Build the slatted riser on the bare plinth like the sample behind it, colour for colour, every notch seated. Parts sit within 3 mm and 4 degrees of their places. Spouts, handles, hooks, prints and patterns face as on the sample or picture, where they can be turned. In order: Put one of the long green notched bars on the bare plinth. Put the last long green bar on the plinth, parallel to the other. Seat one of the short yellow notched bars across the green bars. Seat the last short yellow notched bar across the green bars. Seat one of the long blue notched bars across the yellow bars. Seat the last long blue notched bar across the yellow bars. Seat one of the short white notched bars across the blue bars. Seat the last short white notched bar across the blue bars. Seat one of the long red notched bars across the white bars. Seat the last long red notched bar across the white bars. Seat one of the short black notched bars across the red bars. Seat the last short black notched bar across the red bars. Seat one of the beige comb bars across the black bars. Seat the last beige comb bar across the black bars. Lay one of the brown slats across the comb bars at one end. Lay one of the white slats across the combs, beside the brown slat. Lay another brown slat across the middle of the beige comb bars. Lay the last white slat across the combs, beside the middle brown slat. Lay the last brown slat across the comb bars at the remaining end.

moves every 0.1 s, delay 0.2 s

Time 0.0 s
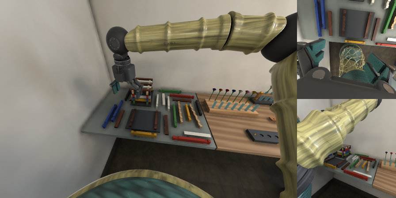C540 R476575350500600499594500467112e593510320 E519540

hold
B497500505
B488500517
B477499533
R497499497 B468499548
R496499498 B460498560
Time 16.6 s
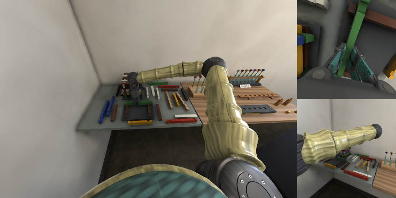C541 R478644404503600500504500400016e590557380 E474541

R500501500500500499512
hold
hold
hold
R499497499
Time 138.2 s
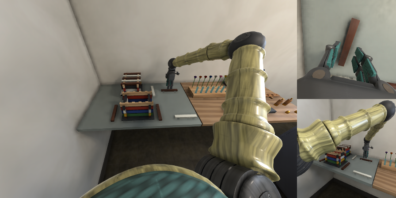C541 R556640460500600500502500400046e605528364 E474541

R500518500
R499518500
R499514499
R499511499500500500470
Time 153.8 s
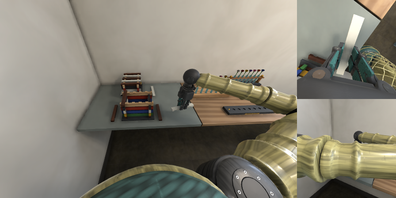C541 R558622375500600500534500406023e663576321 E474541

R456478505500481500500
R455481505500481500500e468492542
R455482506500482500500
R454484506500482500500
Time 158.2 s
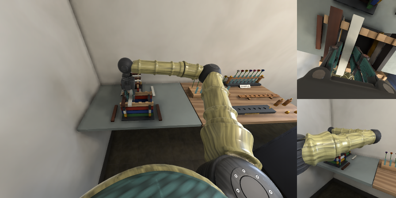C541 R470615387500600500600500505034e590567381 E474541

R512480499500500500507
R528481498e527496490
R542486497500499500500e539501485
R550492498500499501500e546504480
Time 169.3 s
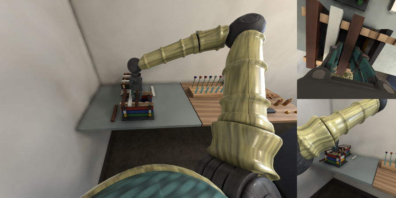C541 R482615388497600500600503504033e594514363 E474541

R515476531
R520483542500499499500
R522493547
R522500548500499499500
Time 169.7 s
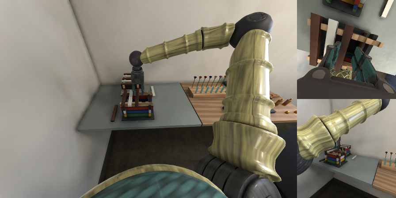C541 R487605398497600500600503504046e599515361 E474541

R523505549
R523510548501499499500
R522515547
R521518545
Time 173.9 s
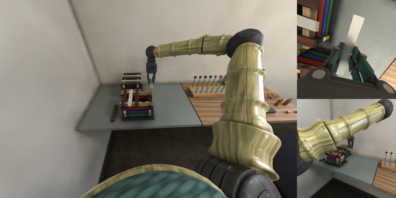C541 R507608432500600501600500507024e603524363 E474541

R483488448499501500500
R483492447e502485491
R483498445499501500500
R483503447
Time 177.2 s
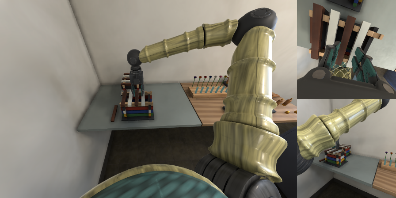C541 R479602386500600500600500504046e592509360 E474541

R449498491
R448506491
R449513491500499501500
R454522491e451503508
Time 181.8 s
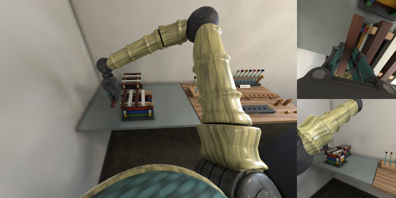C541 R446609384500600500600500505024e558508368 E474541

R549479505e551496488
R551486505e552501488
R553492505
R555498505500501499500
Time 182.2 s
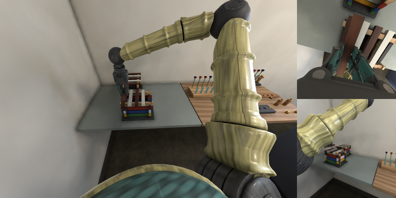C541 R467599386500600500600500505024e580506362 E474541

R554503505
R553509505
R551514505
R542518504
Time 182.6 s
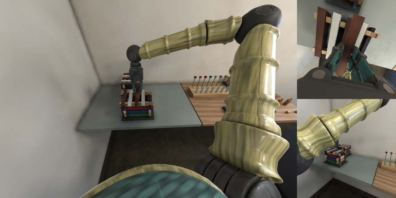C541 R490600387500600500600500504024e603512357 E474541

R530520502
R516517501
R507512500
R502505500
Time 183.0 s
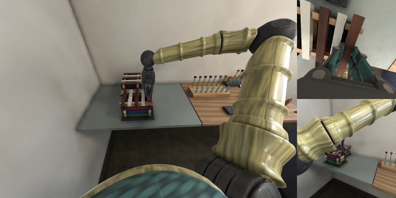C541 R504607388500600500600500504024e615519354 E474541

hold
hold
hold
R500503500
R500506500500501500500
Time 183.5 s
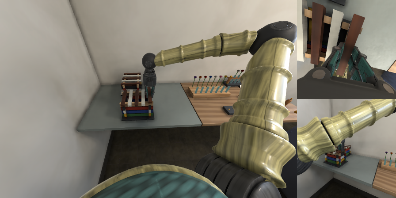C541 R504609389500600500600500504024e615520354 E474541

R500508500
R500509500
R500509499
R500508499
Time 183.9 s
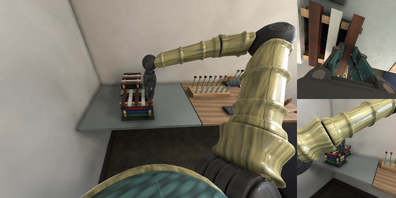C541 R505612389500600500600500503024e615521355 E474541

R500505500
R500502500500500500500
hold
hold
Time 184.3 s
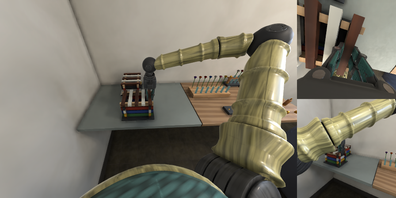C541 R505614389500600500600500503024e615521355 E474541

R500500499500500500510
hold
R499500500
R499500500
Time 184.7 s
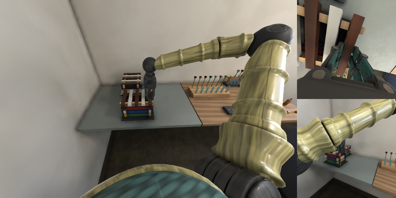C541 R505614389500600500600500504034e615522355 E474541

R499493499
R500482499
R500468498501500500540
R500457495501500500540
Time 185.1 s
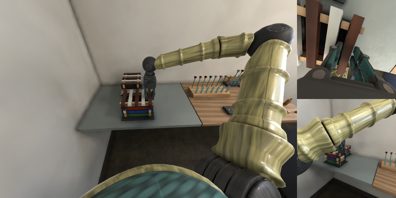C541 R505611388500600500600500504034e615520354 E474541

R500453488500500500540
R500453482500500500540
R500460479500500500540
R500471479499500499526
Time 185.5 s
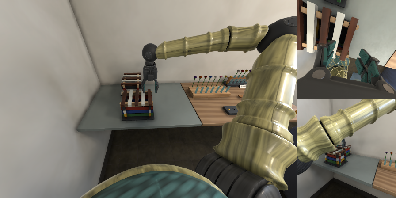C541 R505592384500600501600500504086e619515348 E474541

R500482483499500499500
R500488488
R500494493
hold
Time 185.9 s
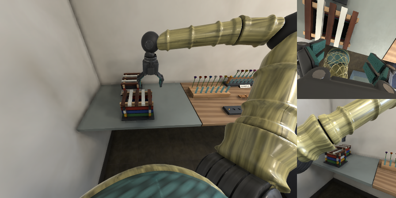C541 R505583377500600500600500504112e620512345 E474541

hold
hold
hold
hold
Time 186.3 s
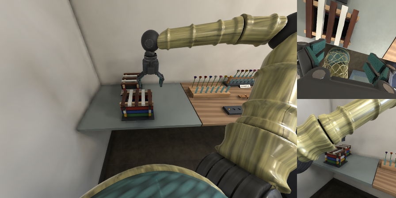C541 R505582376500600500600500504112e620511344 E474541

hold
hold
hold
hold
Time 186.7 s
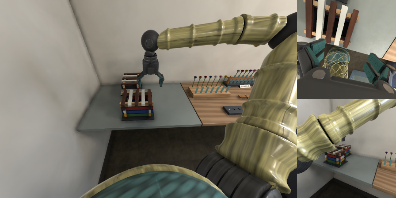C541 R505582376500600500600500504112e620511345 E474541

hold
hold
hold
hold
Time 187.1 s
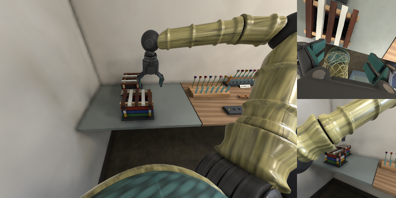C541 R505582376500600500600500504112e620511345 E474541

done
